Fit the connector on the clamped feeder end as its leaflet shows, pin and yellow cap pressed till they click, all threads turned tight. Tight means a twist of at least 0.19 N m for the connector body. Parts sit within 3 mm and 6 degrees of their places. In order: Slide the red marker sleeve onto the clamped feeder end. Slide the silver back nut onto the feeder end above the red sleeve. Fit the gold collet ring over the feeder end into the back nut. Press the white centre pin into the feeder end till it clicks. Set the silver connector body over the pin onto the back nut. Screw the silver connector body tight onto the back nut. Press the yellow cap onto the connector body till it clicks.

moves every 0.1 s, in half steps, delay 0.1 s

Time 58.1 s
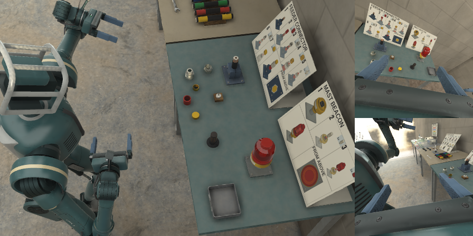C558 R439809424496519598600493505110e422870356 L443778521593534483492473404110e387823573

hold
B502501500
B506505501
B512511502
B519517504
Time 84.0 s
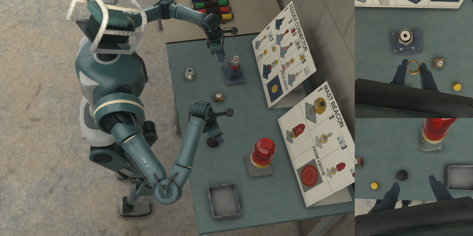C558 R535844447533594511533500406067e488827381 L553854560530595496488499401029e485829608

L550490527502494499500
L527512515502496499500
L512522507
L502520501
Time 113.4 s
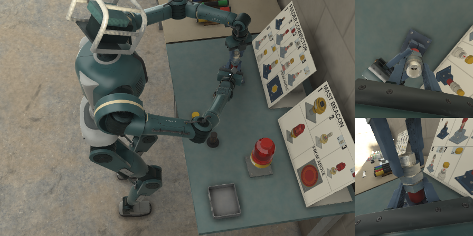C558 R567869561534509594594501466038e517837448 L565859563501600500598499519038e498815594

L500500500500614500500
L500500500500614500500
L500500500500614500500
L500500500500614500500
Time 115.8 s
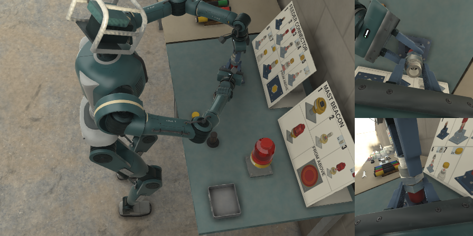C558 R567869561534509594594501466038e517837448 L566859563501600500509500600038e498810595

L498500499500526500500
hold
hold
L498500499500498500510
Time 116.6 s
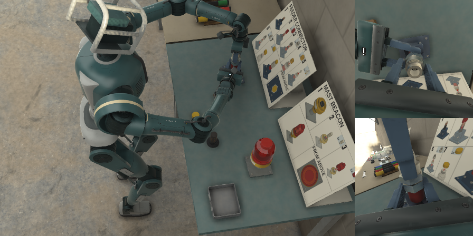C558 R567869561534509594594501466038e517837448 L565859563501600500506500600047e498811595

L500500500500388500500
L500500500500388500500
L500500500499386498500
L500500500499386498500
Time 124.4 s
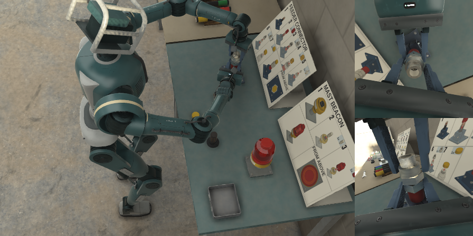C558 R567869561534509594594501466038e517837448 L565860563500600500408500538047e498812595

L500500500500386500500
L500500500500388500500
L500500500500388500500
L500500500500386500500
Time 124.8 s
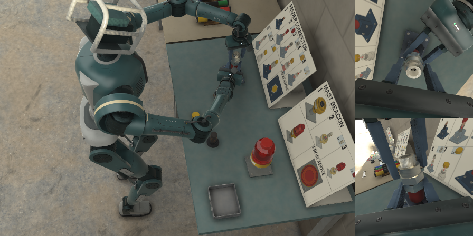C558 R567869561534509594594501466038e517837448 L565860563500600500410500457047e498812594

L500500500500386500500
L500500500500388500500
L500498500500388500500
L498498501500386500500
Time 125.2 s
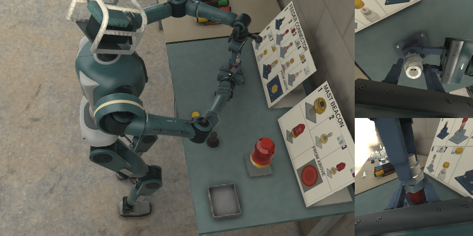C558 R567869561534509594594501466038e517837448 L565860563500600500470500404047e498813594

L498500501502386499500
L500502500502386499500
L500500500499386498500
L500500500499386498500
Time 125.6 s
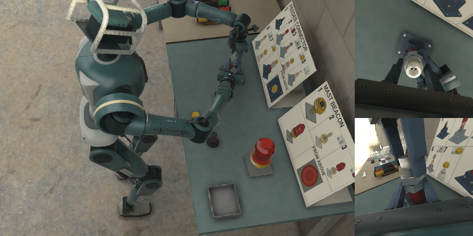C558 R567869561534509594594501466038e517837448 L565860563501600500551500414047e498814594

L500500500500388500500
L500500500498388501500
L500500500498386501500
L498500501500386500500
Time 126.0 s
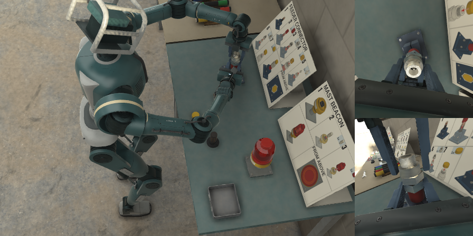C558 R567869561534509594594501466038e517837448 L565860563501600500599499490047e498815594

L500498500500394500500
L500500500500434500500
L500500500500474500500
hold
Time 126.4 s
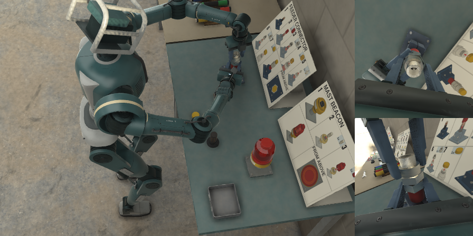C558 R567869561534509594594501466038e517837448 L565860563501600500592499539047e498815594

L500500500500500500481
hold
hold
hold
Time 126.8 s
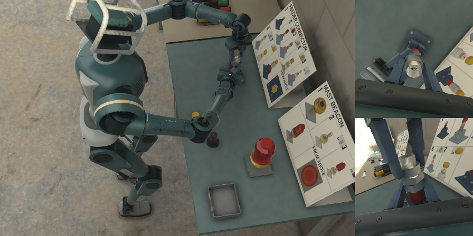C558 R567869561534509594594501466038e517837448 L565860563501600500592499540038e498815594

hold
hold
L498500501500548500500
L498500501500594500500
L500500500500612500500
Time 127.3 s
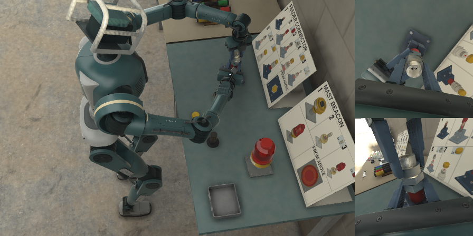C558 R567869561534509594594501466038e517837448 L565860563501600500600499508038e498815594

L500500500500612500500
L500500500500614500500
L500500500500614500500
L500500500502614499500
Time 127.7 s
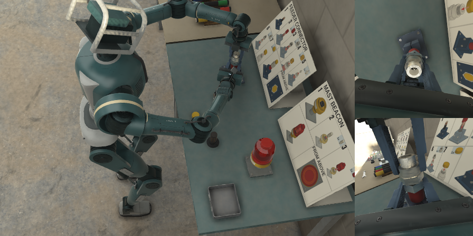C558 R567869561534509594594501466038e517837448 L565860563501600500580499440038e498814594

L502500499500614500500
L502500499500614500500
L502500499500614500500
L502500499499614498500
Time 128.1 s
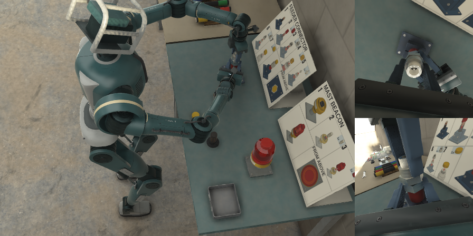C558 R567869561534509594594501466038e517837448 L565860563500600500509500400038e498813594

L502500499499614498500
L501500498500614500500
L501500498500614500500
L501500498500614500500
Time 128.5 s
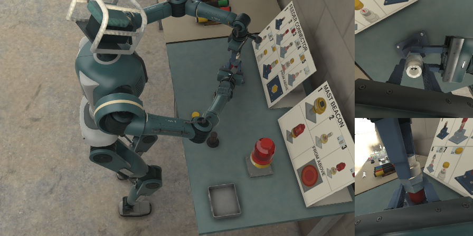C558 R567869561534509594594501466038e517837448 L565860564500600500433500426038e498812595

L501500498500614500500
L501500496500614500500
L501500496500614500500
L499500496500614500500
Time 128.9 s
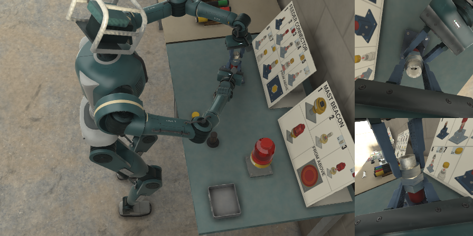C558 R567869561534508594594501466038e517837448 L565860564501600500400501500038e498812595

L499500496500616500500
L499500496498616501500
L499500496498614501500
L499500496500614500500
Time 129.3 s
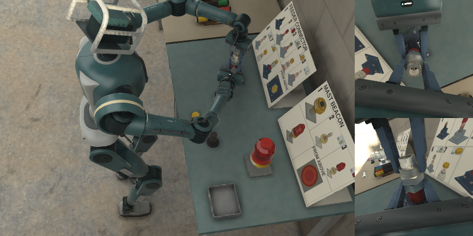C558 R567869561534509594594500466038e517837448 L566860564501600500433501574038e498811595

L497500497500614500500
L497500497501614502500
L498500499501606502500
L498500499501568502500
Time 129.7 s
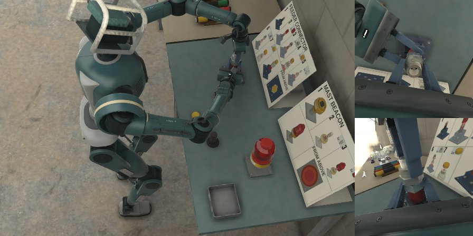C558 R567869561534509594594500466038e517837448 L566860563501600500509500600038e498811595

L498500499500526500500
hold
hold
L498500499501498502510
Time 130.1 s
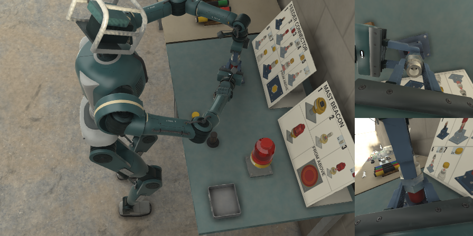C558 R567869561534509594594500466038e517837448 L566860563501600500530499596038e498810595

L498500499501490502509
L498500501500452500500
L500500500500412500500
L500500500498392501500
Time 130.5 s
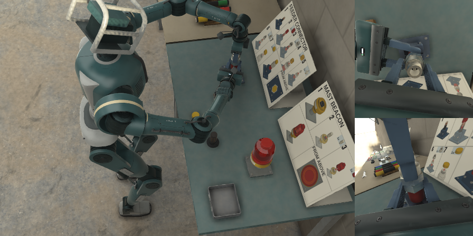C558 R567869561534509594594501466038e517837448 L565860563501600500507499600047e498811594

L500500500499390498500
L498500501499390498500
L498500501500388500500
L500500500498388501500
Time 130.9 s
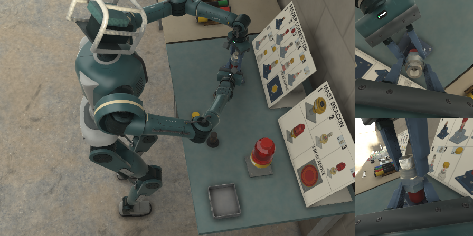C558 R567869561534509594594501466038e517837448 L565860563501600500432501574047e498811595

L500500500500388500500
L500500500500388500500
L500500500500388500500
L500500500499388498500
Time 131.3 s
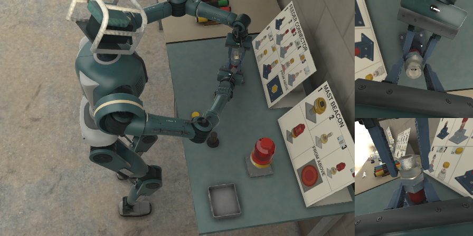C558 R567869561534509594594501466038e517837448 L565860563500600500400500501047e498812594

L500500500499388498500
L500500500500388500500
L500500500500388500500
L500498500500388500500
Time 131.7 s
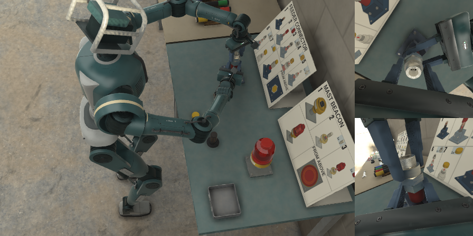C558 R567869561534509594594501466038e517837448 L565860563501600500432501427047e498813594

L498498501500390500500
L498500501500388500500
L500500500499388498500
L500500500499388498500
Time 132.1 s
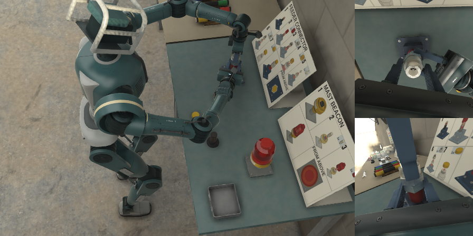C558 R567869561534509594594501466038e517837448 L565860563501600500507500400047e498813594

L500500500500388500500
L500500500500388500500
L500500500500388500500
L500500500498390501500
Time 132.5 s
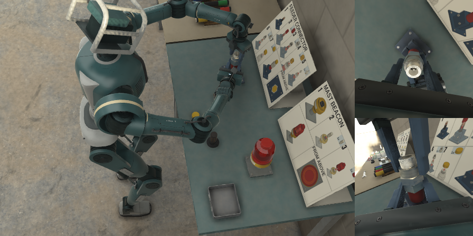C558 R567869561533509594594501466038e517837448 L565860563501600500578500437047e498814594

L500500500500390500500
L500500500500388500500
L498500501500388500500
L498500501500388500500
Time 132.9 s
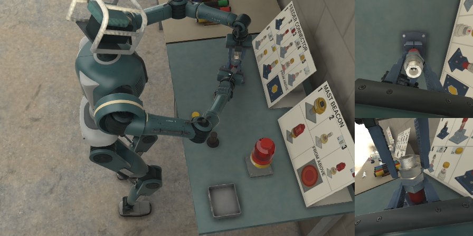C558 R567869561533509594594501466038e517837448 L565860563501600500599499513047e498815594

L500500500500396500500
L500500500500434500500
hold
L500500500500496500500
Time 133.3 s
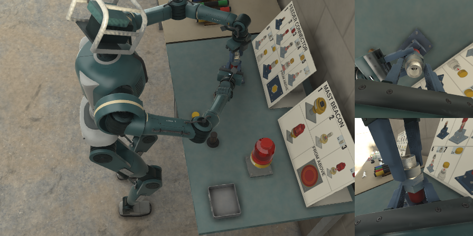C558 R567869561533509594594501466038e517837448 L565860563500600500574499567047e498816594

L500498500499500498481
hold
hold
hold
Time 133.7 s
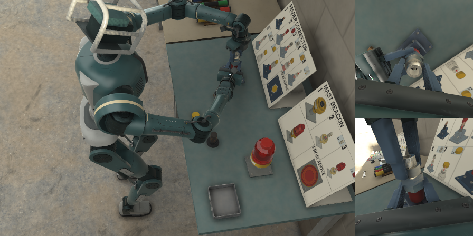C558 R567869561533509594594501466038e517837448 L565860563501600500574499567039e498816594

hold
hold
L500500500501546502500
L500500500501590502500
L498502501500608500500
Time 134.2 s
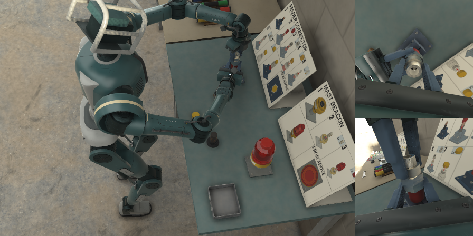C558 R567869561534509594594501466038e517837448 L565860563501600500591499541038e498816594

L498502501500610500500
L500502500501610502500
L500502500500610500500
L500502500500610500500
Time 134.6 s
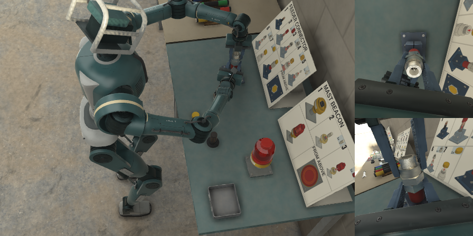C558 R567869561534509594594501466038e517837448 L565860563501600500596499472038e498815594

L500502500502610499500
L500502500502610499500
L500502500500610500500
L502502499500610500500
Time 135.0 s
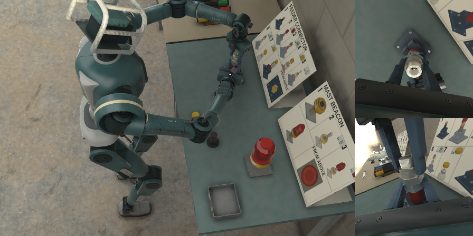C558 R567869561534509594594501466038e517837448 L565860563501600500537499407038e498814595

L502502499500610500500
L502502499502610499500
L501502498502608499500
L501502498500596500500
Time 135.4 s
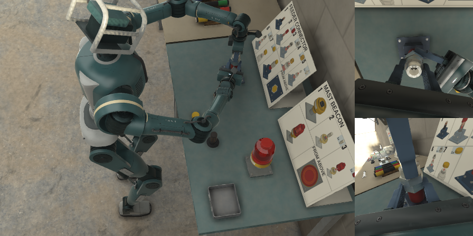C558 R567869561534508594594501466038e517837448 L565860563501600500468500405038e498813595

L501502498500582500500
L501502498500568500500
L501502498500558500500
L501500498500550500500
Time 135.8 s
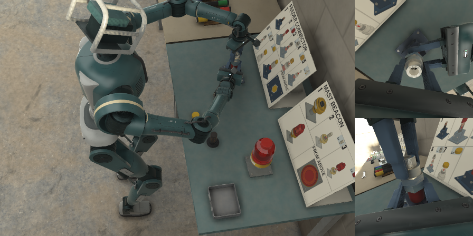C558 R567869561534509594594501466038e517837448 L565860564500600500423500437038e498812594

L501500498499540498500
L499500498499524498500
hold
hold
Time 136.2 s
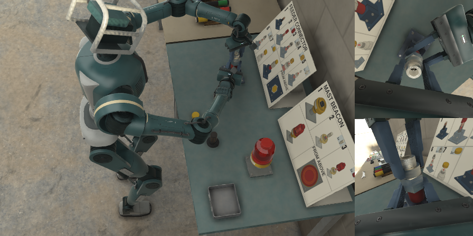C558 R567869561534509594594500466038e517838448 L565860563501600500411501455038e498812595

R498500501500498500520 L499502498501502502514
hold
L500500500500502500500
hold
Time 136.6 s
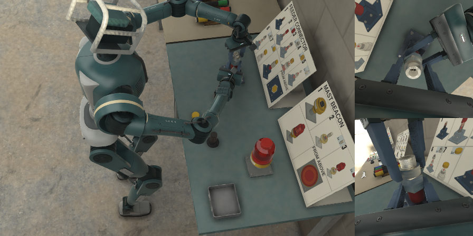C558 R567869561534509594594501466038e517837448 L565860563500600500410500456052e498812594

hold
hold
hold
hold
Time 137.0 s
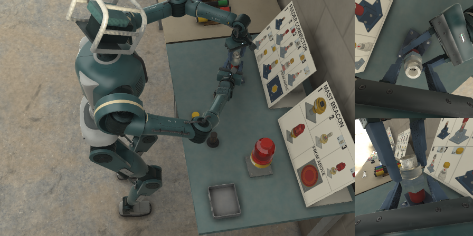C558 R567869561533509594594500466058e517837448 L565860563501600500410501456052e498812595

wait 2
R496498485 L500486500
R490496467 L500470500
R481494443 L499446498
R475492430 L496432493500498500508
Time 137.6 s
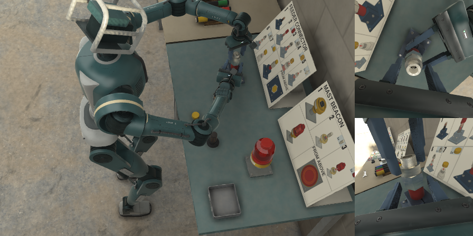C558 R566869556534509594594500466058e516839440 L565856563501600500410501456052e498809594

R480476439 L483444476497494497500
R486462460499502502509 L467472458494490495500
R490464465493506506500 L452500441493486496500
R488474453489510512500e445576454 L443518427492484494500
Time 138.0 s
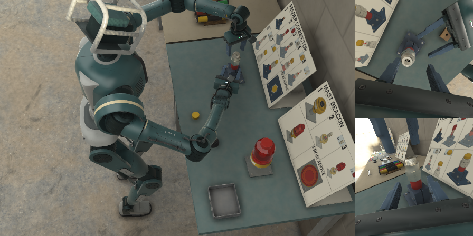C558 R561862544535512593593502465067e512843426 L559847555504600497413502450060e497807597

R486480429484516517500e432584451 L439526418491482492500
R487482412481522520500e439560449 L439526418490482493500
R489482405477524521500e458526448 L439526420490482493500
R487484406477524521500e474500447 L440526422490482493500
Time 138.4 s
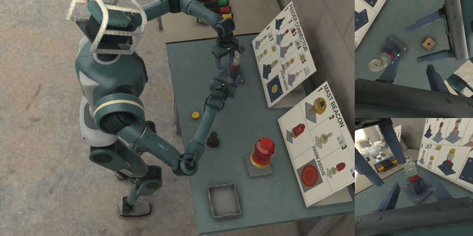C558 R558859529543527586588508454067e499856415 L547852540510599492419503441060e495812599

R483484407478524523500e484482446 L437528420490482493500
R481484408478524523500e491472446 L437528420488482493500
R479484408478522523500e495464447 L439526420488482493500
R479486408478522523500e496460449 L439526420490482495500
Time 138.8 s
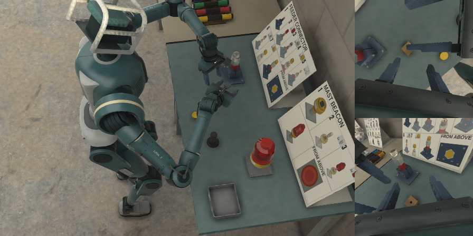C558 R553856509550548572578512438067e496851404 L534858523517598486428502430060e496817597

R479486408478522523500e497456453 L442528421490482495500
R479484406478522523500 L445534424490482493500
R479484406478522523500 L450544437492484494500
R477484407478522523500 L460556449493488496500
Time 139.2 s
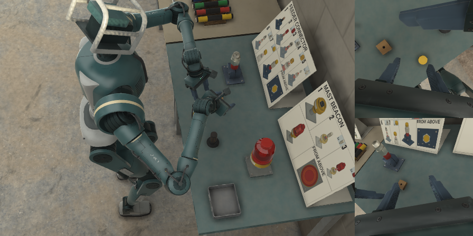C558 R547852487550569552563512423067e494842394 L521867505524595483439501421060e500823588

R477484407478522523500 L473566464495492497500
R477484407476522524500 L483568478498496499500
R477482407476522526500e490448465 L493554490498498499500
R477480407478522525500e486442465 L499538496
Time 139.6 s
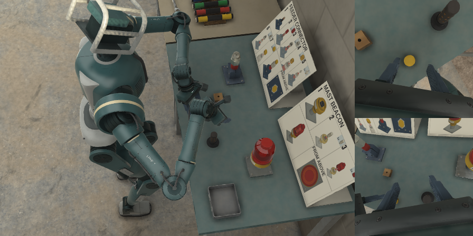C558 R541848467544584532548508413067e492832386 L517880500527595481442500418060e499832584

R476482409478520523500 L500520500
R475484416479520521500
R483488434484516515500
R490492459491510511500
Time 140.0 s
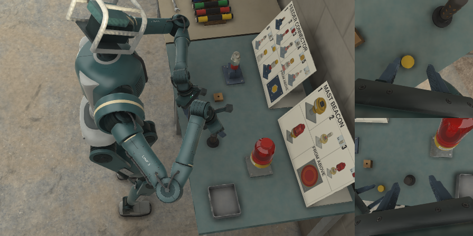C558 R536845451535592515536502407067e488824380 L517883500527594481442500418060e499833584

R494496481495504506500
hold
hold
hold
